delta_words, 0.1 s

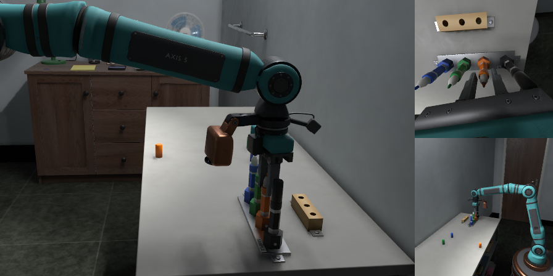R 137 373 806, 0 100 0, 28 0 -96, 32. Camera 478, 1 32 95, 100 -3 0

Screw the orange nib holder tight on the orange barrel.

R up 1 ccw 12 open 5
